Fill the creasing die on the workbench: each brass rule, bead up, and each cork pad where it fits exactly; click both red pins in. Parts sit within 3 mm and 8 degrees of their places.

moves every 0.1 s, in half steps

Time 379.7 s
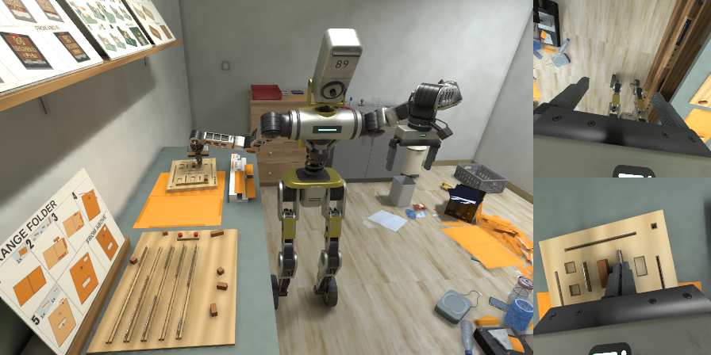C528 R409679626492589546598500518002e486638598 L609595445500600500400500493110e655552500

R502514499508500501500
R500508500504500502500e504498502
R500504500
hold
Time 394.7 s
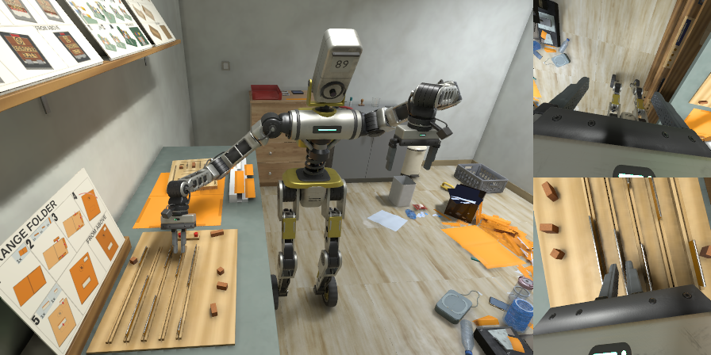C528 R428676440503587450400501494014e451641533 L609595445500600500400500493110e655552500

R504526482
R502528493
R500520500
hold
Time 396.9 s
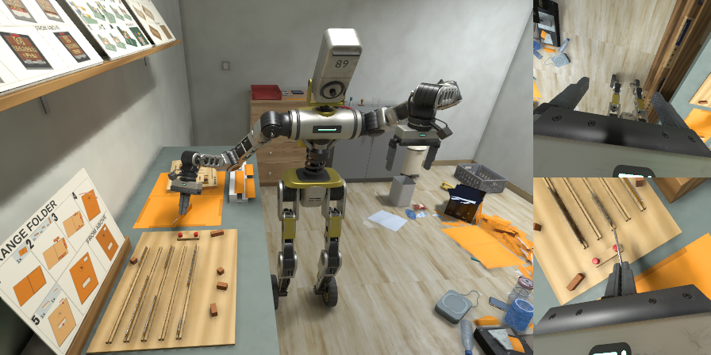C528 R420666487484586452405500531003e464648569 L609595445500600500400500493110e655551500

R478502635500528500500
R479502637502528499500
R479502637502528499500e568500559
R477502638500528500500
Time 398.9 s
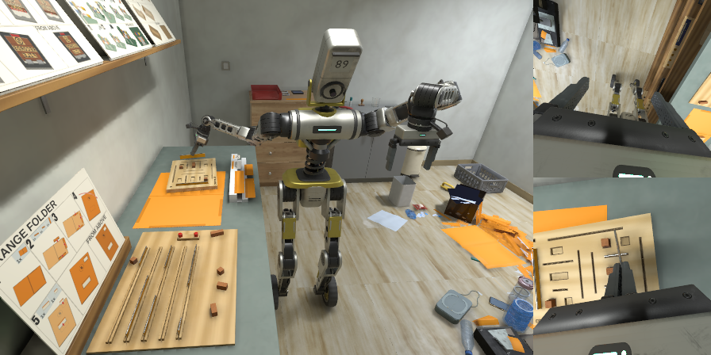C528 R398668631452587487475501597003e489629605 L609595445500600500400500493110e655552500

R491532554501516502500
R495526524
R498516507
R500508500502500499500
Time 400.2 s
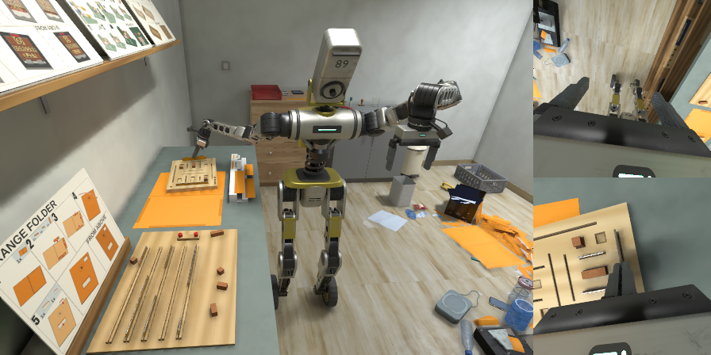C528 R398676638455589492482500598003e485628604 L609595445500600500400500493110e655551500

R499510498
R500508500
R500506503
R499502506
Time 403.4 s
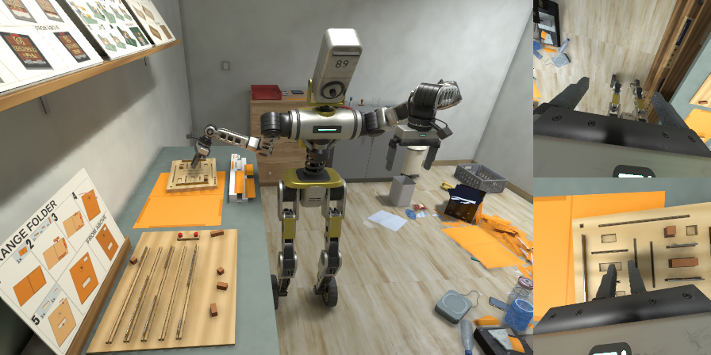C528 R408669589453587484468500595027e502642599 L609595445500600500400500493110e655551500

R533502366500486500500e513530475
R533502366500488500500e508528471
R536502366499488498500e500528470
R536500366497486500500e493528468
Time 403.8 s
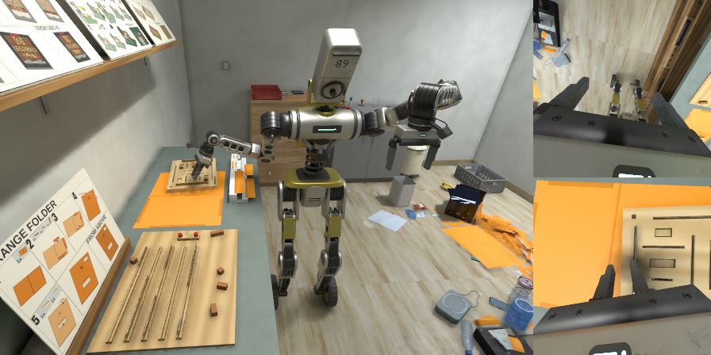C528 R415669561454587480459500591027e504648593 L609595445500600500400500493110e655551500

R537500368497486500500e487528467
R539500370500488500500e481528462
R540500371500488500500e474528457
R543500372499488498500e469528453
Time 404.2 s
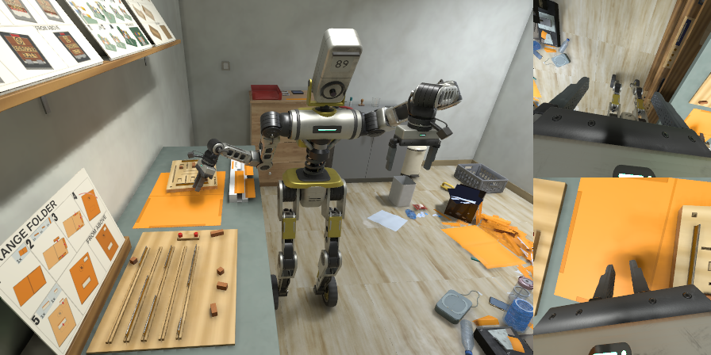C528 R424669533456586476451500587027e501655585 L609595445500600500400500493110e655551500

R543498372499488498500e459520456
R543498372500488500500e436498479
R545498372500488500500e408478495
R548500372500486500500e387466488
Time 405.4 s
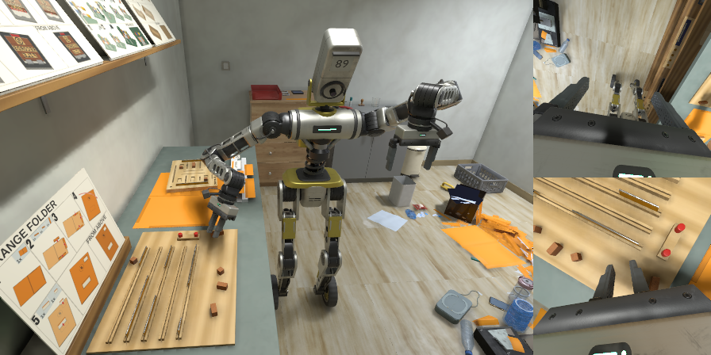C528 R455669454463586465431499572027e444632540 L609595445500600500400500493110e655551500

R540502404500490497500
R545504395499490498500
R548510395499488498500
R539520420499490498500
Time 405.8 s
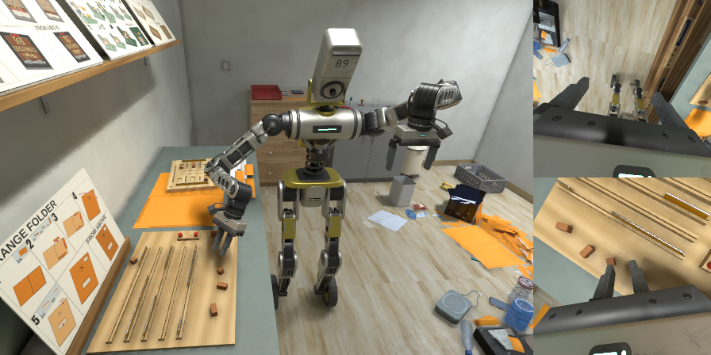C528 R463671433466586463426499567027e451636520 L609595445500600500400500493110e655551500

R525528451499494498500
R513522477498496497500
R504512492e496496498
Re489488499
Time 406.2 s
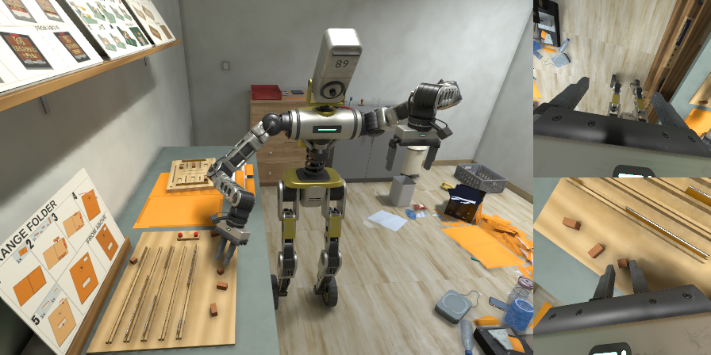C528 R466675429467587462424500565027e455638515 L609595445500600500400500493110e655551500

R499502498500500500500
hold
hold
hold
R496514491
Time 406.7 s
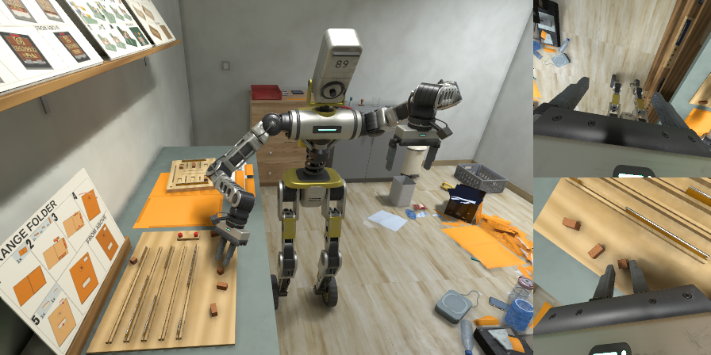C528 R465675429467587462424500565027e454637515 L609595445500600500400500493110e655552500

R491528484
R490536487500502500500
R495534494
R499522498
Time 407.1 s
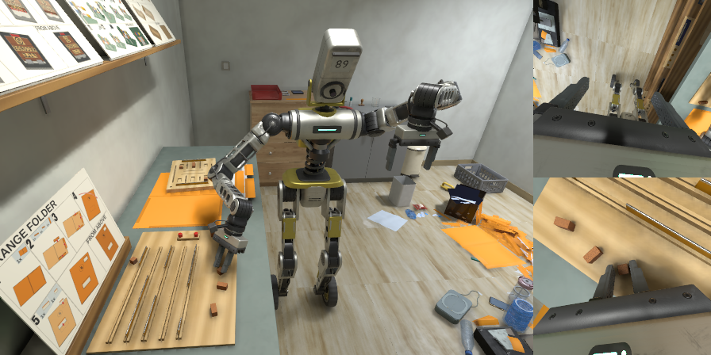C528 R464682426467587463425500566027e456639514 L609595445500600500400500493110e655552500

R500510500
hold
hold
R500500500500500500473
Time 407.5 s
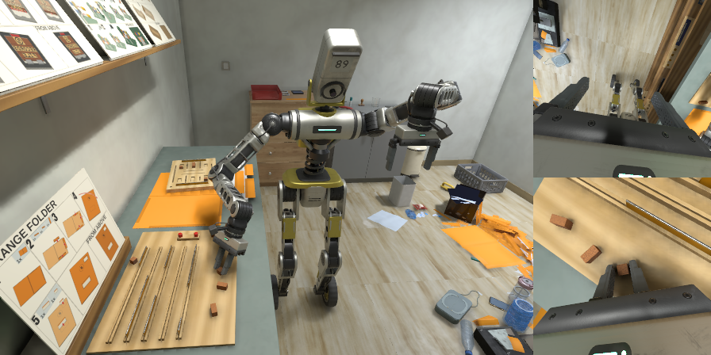C528 R464683426467587462425500566027e456639514 L609595445500600500400500493110e655552500

hold
hold
hold
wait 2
R500476503
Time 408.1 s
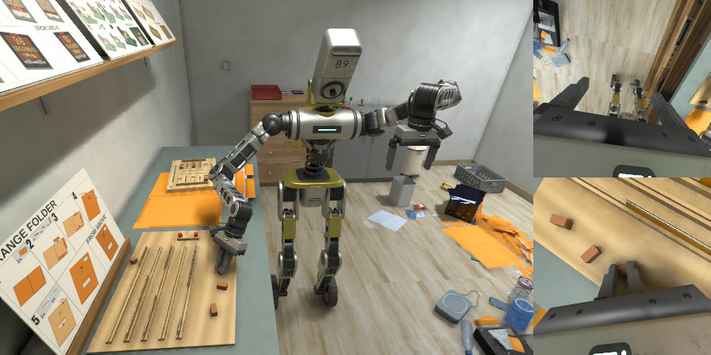C528 R464683426467587462425500566017e456639514 L609595445500600500400500493110e655552500

R496452505500504500500
R494450512500524500500e488474484
R491460522500544500500e489468476
R484462545500556500500e481462485
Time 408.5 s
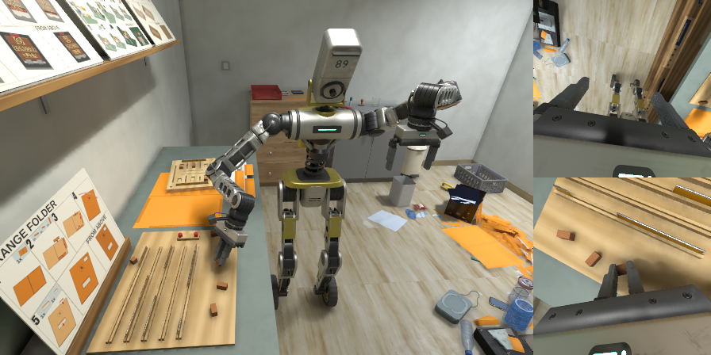C528 R463674429461586468437500578017e454635512 L609595445500600500400500493110e655551500

R479462571502558499500e468454502
R473472599502560499500e453440524
R467486618502560499500e445430540
R464498631502558499500e445432557
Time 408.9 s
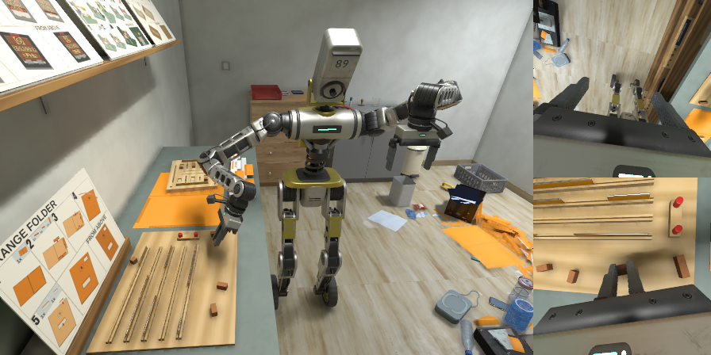C528 R457668448452587487476501597017e445622516 L609595445500600500400500493110e655551500

R463502636502554499500
R462502638503550500500
R461500636503546500500
R461500633502542499500
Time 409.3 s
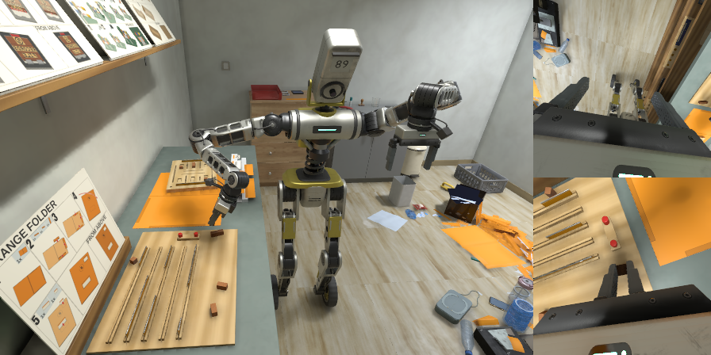C528 R449668477450586506512501599017e435604531 L609595445500600500400500493110e655552500

R461500633500540497500
R460500632500540497500e514346537
R457500631502538499500
R456500630502536499500
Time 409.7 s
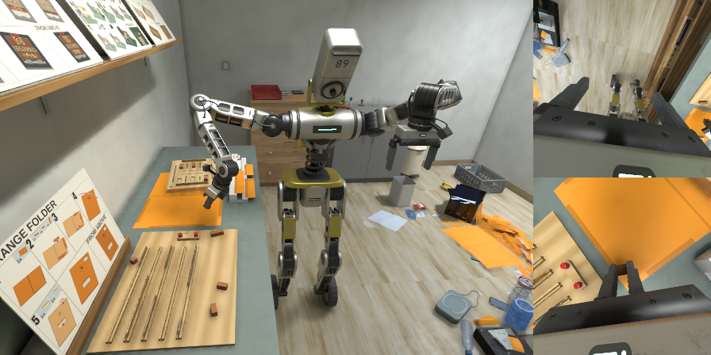C528 R442668502453587518537501593017e437572539 L609595445500600500400500493110e655551500

R456500630502534499500
R453500626502534499500
R450500626500532500500
R448500626500530500500
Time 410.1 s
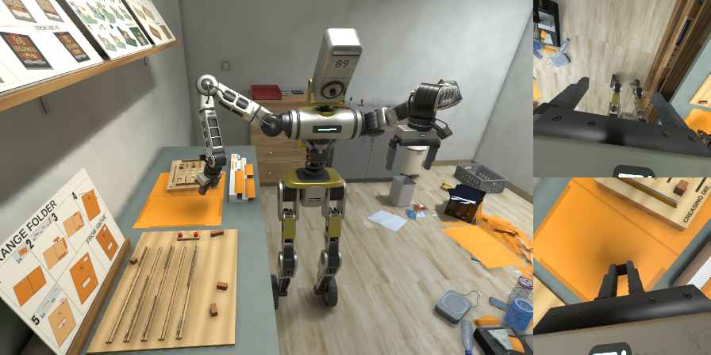C528 R432668529460587529559500581017e444555546 L609595445500600500400500493110e655551500

R446498624500530500500
R445498623502530499500
R445500623502528499500
R444500621500526500500e502498499
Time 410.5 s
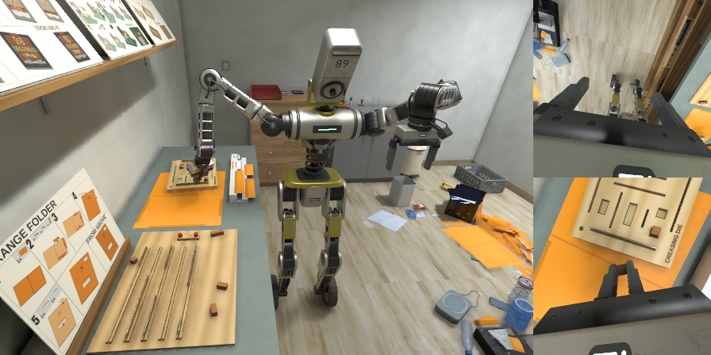C528 R419668559469587538577500564017e448550550 L609595445500600500400500493110e655551500

R441500621501526502500
R440500619503526500500
R439500617500526500500e482530509
R435496615501526502500e487534555
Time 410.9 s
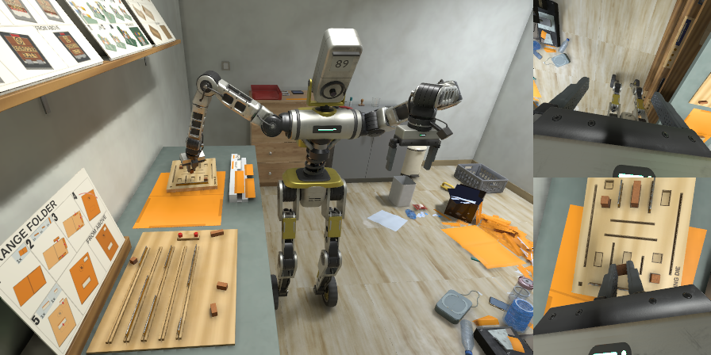C528 R408668582476587543587499549017e445554550 L609595445500600500400500493110e655551500

R435498615501524502500e496540594
R438500616500524500500e502550604
R439502615500524500500e503564596
R442508608500522500500
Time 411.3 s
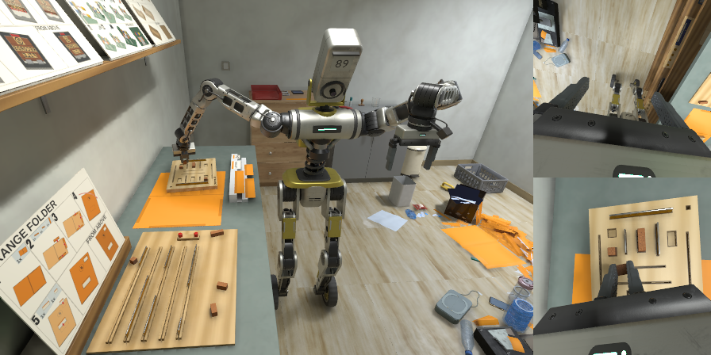C528 R392668610484587547595501531017e445565570 L609595445500600500400500494110e655551500

R446514597500520497500
R459524572500516497500e504600558
R476532544500512500500e511590550
R491528524e508560530
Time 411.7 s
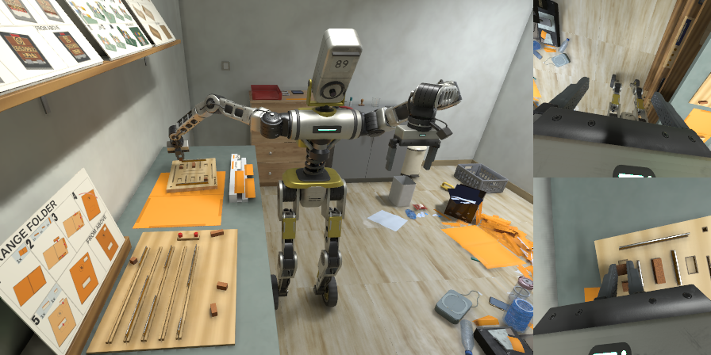C528 R383673626491587548598500519017e446585583 L609595445500600500400500493110e655552500

R499516508e501528512
R502508499e503510508
R502504499500502500500e504506505
Re502504503
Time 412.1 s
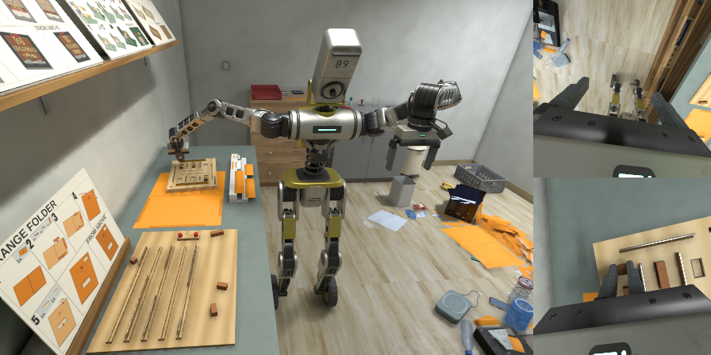C528 R383675627491587549598500518017e447589585 L609595445500600500400500493110e655552500

hold
hold
R499510498490498497500e510520513
R499518498482498496500e515540523
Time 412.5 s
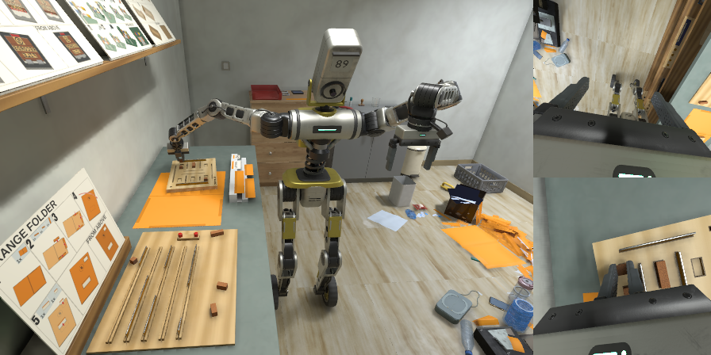C528 R383676627492588547598500518017e448591586 L609595445500600500400500493110e655552500

R498520501480498497500e513542517
R498516501486500498500e505536506
R500512500e501524502
R503510500e504514505
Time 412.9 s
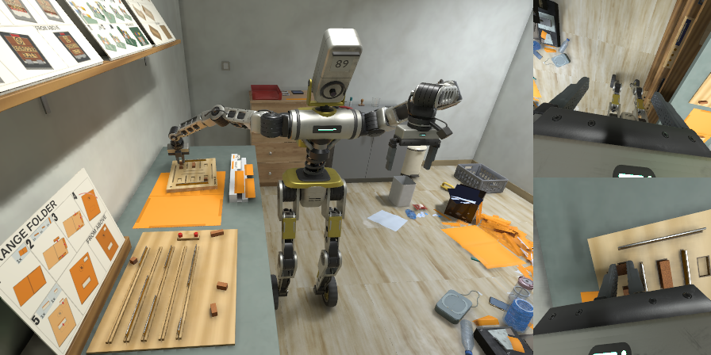C528 R383679627493593537598500518017e449598588 L609595445500600500400500493110e655551500

R503504500500500500500e508506507
R504504502
hold
R501500502
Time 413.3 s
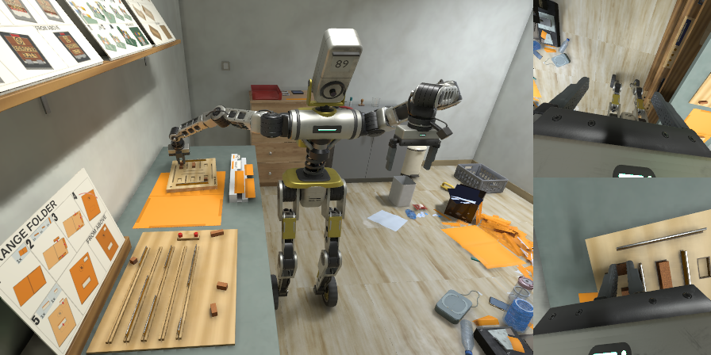C528 R383680627493593537598500518017e450599589 L609595445500600500400500493110e655551500

R501500502503500500500
R498502504506500501500
R498506501514500502500e499500498
R499508498522500503500
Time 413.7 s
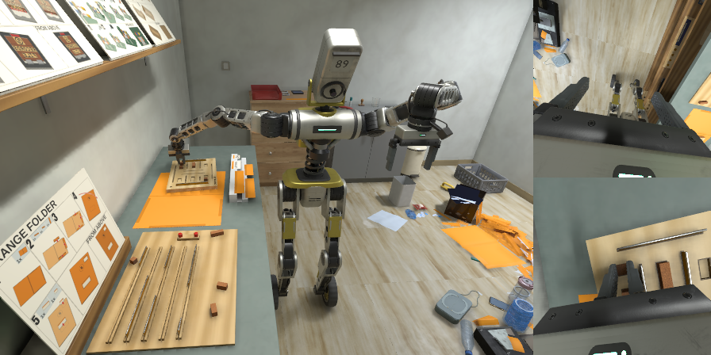C528 R383681628492591542598500518017e450599589 L609595445500600500400500493110e655551500

R499504498517500502500
hold
hold
R500502500498500501510
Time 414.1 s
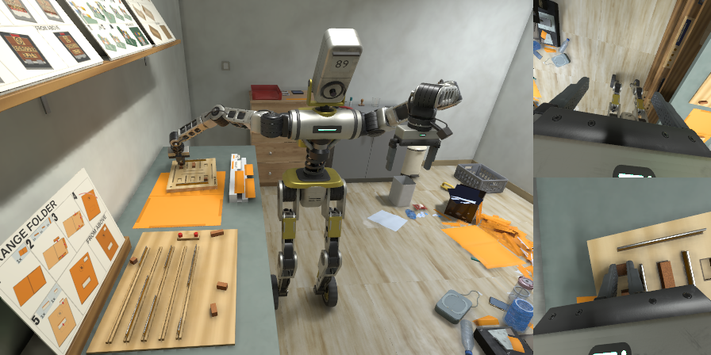C528 R383681628491587548598499518017e449598588 L609595445500600500400500493110e655551500

R500502500498500501508
R500502500500500500500
R500500500
R500496500
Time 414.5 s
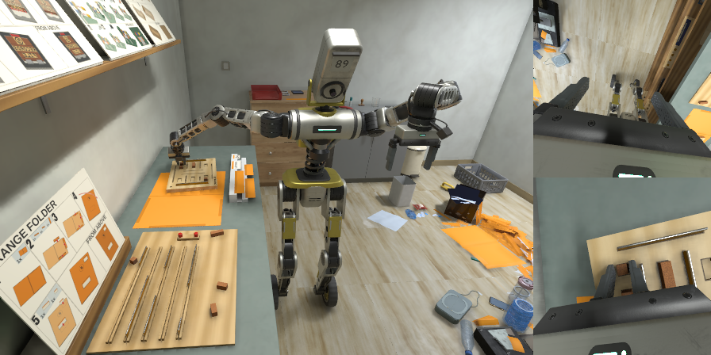C528 R383681628491587548598500518025e449598588 L609595445500600500400500493110e655551500

R500478500
R500460500e513470513
R501448502e511462511
R500446500e507462510
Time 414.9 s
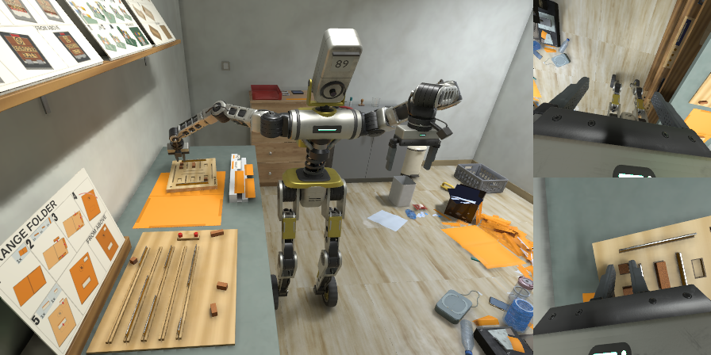C528 R383674628491587548598500518025e451592590 L609595445500600500400500493110e655551500

R500464500e504470502
Re501492502
hold
hold
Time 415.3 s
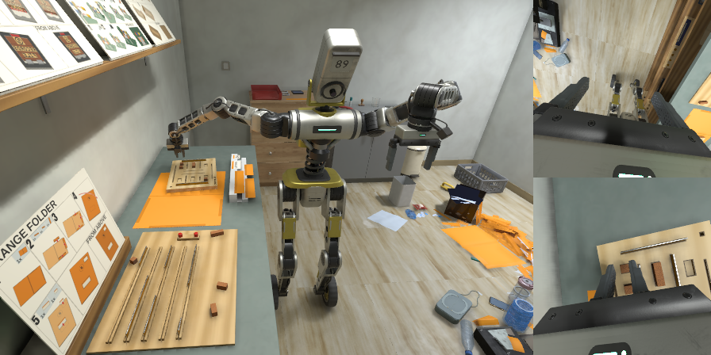C528 R383669627491587548598500518025e452589591 L609595445500600500400500493110e655551500

hold
hold
R509498476500492500500
R515496448500486500500
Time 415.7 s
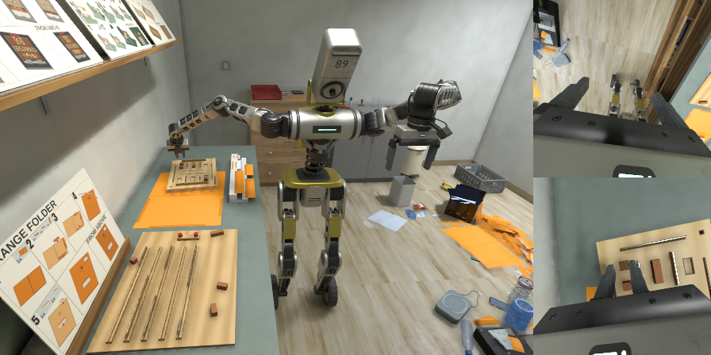C528 R384669624489587548598500522025e452587591 L609595445500600500400500493110e655551500

R525494421501478502500
R532492400501472502500
R534492390502470499500e500424470
R535492388502470499500e487422444
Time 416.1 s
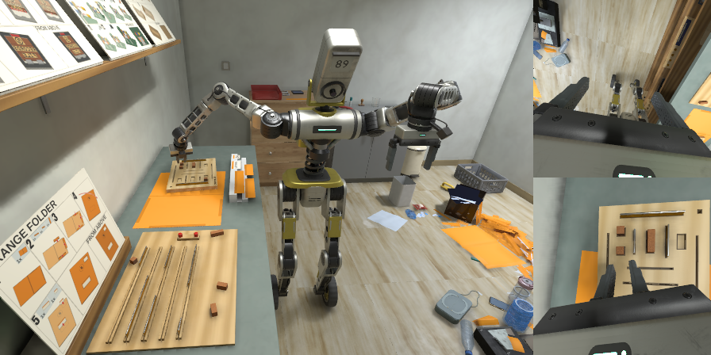C528 R390667603479586546591500541025e454572589 L609595445500600500400500493110e655551500

R536494386500470500500e487434444
R539494387500470500500e495452461
R538494388500468500500
R536494389500468500500
